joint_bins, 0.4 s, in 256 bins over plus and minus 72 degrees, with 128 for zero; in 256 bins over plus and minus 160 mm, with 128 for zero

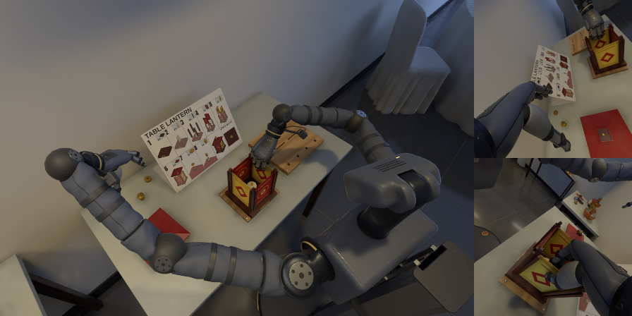R joints 89 23 -75 92 116 -75 -41, 453 36 969, -2 4 -100, -35 94 4, 2, tips 15 37 125, 21 54 126, 5 53 125, -12 50 121, -27 51 109. L joints 107 53 -53 42 94 -113 -55, 540 490 1146, 0 0 -100, -57 82 0, 96, tips 15 12 123, 21 -106 124, 4 -106 125, -13 -107 122, -28 -104 102. Torso joints 580. Base. Camera 8 435 1795, 52 -32 -79, -53 -85 0

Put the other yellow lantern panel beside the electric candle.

128 128 128 128 128 128 128 46 128 122 128 128 135 128 128 137 128 128 138 128 128 137 128 128 128 128 128 128 128 128 255 128 128 128 128 128 128 128 128 128 128 128 128 128 128 128 128 128 128 128
